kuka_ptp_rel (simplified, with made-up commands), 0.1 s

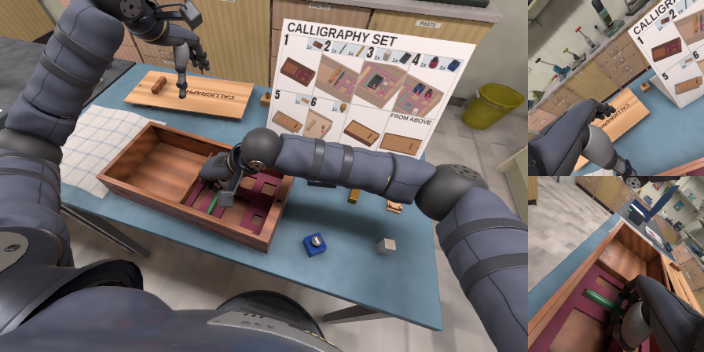R joints 69 1 -87 98 61 -59 15, 364 204 19, -1 0 -100, 13 99 0, 2, tips 17 34 106, 19 57 107, 6 45 64, -10 42 58, -21 41 52. L joints 54 54 -26 111 56 -98 33, 545 318 200, 0 0 -100, -100 0 0, 96, tips 15 12 123, 21 -106 124, 4 -106 125, -13 -107 122, -28 -104 102. Torso joints 611. Base. Head 16 56. Camera 119 21 511, 54 16 -82, 28 -96 0

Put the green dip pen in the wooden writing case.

R: PTP_REL {A1 -0.10, A2 0.02, A3 -0.08, A4 -0.05, A5 -0.09, A6 0.09, A7 -0.03}
R: GRIP(0.0)
